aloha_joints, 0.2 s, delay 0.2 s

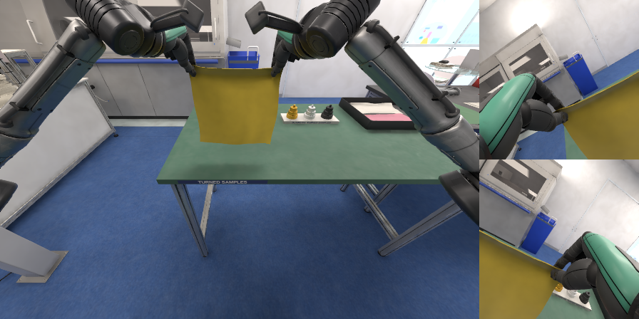R joints 90 35 -50 107 28 -79 56, 651 -89 300, 57 12 -81, 82 -3 57, 0, tips 16 42 124, 16 53 126, 6 45 63, -10 43 56, -22 42 51. L joints 87 40 -47 108 34 -73 51, 654 122 303, 57 -16 -81, -82 2 -58, 0, tips 14 -39 125, 17 -51 125, 6 -45 62, -10 -43 56, -22 -42 51. Torso joints 167. Base. Head 0 28. Camera 190 2 396, 75 0 -66, 0 -100 0
[1.526, 0.697, -0.816, 1.879, 0.588, -1.280, 0.889, 0.00, 0.014, -0.039, 0.125, 0.017, -0.051, 0.125, 0.006, -0.045, 0.062, -0.010, -0.043, 0.056, -0.022, -0.042, 0.051, 1.566, 0.606, -0.879, 1.870, 0.493, -1.383, 0.983, 0.00, 0.016, 0.042, 0.124, 0.016, 0.053, 0.126, 0.006, 0.045, 0.063, -0.010, 0.043, 0.056, -0.022, 0.042, 0.051, 0.167, 0.000, 0.000, 0.000, -0.001, 0.490]

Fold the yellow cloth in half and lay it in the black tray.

[1.529, 0.694, -0.818, 1.879, 0.586, -1.284, 0.890, 0.00, 0.017, -0.059, 0.118, 0.020, -0.030, 0.116, 0.006, -0.045, 0.063, -0.011, -0.042, 0.056, -0.021, -0.041, 0.051, 1.564, 0.610, -0.876, 1.872, 0.496, -1.382, 0.983, 0.00, 0.017, 0.060, 0.117, 0.020, 0.033, 0.118, 0.006, 0.044, 0.063, -0.011, 0.043, 0.056, -0.022, 0.042, 0.051, 0.167, 0.029, -0.076, -0.001, 0.000, 0.490]
